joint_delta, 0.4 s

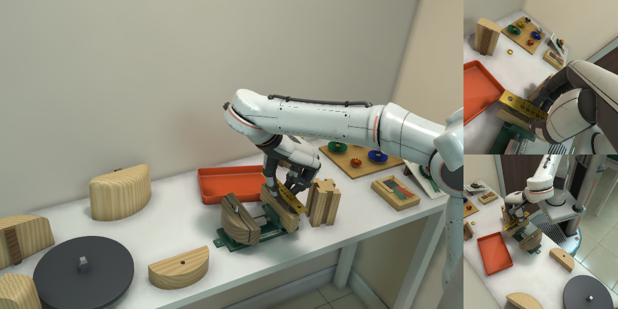R joints -49 12 93 -71 115 84, 466 275 918, 1 0 -100, 35 -94 1, 21, tips 21 44 177, 34 85 179, 9 87 177, -15 60 80, -31 59 72. Torso joints 319. Base. Camera -463 561 1681, 81 -13 -57, -11 -99 6

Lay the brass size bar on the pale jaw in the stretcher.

R500500501501499500503t500499500i500502500m500502500r500500500l501500500 B500500500
